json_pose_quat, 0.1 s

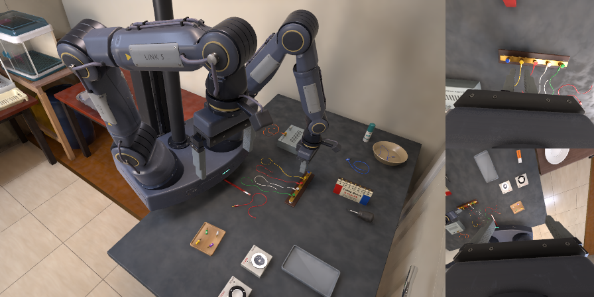R 415 -151 486, 0 0 -100, 0 -100 0, 110. L 334 326 78, 1 1 -100, 26 -97 -1, 18. Base. Camera 723 -421 882, -56 48 -67, 64 77 1
{"right": {"position": [0.415, -0.151, 0.486], "rotation": [0.000, 1.000, 0.000, -0.001], "gripper": 0.110}, "left": {"position": [0.334, 0.326, 0.078], "rotation": [0.004, -0.991, -0.130, -0.004], "gripper": 0.018}, "base": [0.000, 0.000, 0.000]}

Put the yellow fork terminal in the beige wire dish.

{"right": {"position": [0.415, -0.150, 0.486], "rotation": [0.001, 1.000, 0.000, -0.001]}, "left": {"position": [0.332, 0.321, 0.047], "rotation": [0.002, -0.992, -0.126, -0.002]}}
